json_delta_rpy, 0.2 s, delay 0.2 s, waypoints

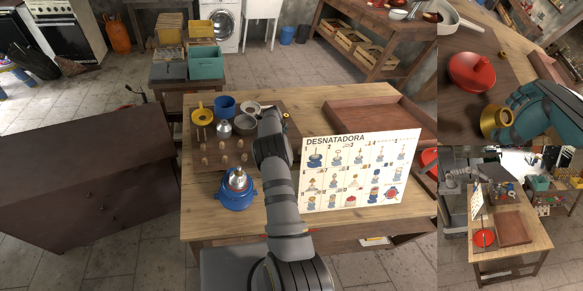R 653 -197 54, 0 0 -100, 53 -85 0, 44, tips 13 11 105, 17 68 105, 3 68 106. Base. Head -6 49. Camera 18 151 741, 66 -7 -75, -10 -99 0

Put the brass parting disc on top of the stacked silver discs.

{"arm": {"position": {"x": -0.4, "y": 0.6, "z": 0.1}, "rotation": {"roll": 0.0, "pitch": 0.2, "yaw": -0.4}, "grip": 0.39, "thumb": {"thumb_x": 0.0, "thumb_y": 8.0, "thumb_z": 0.0}, "index": {"index_x": 0.0, "index_y": -9.0, "index_z": 0.0}, "middle": {"middle_x": 0.0, "middle_y": -9.0, "middle_z": 0.0}}, "base": {"forward": 0.8, "left": 0.1, "turn_left": 0.0}, "head": {"pan": -0.1, "tilt": -0.2}}
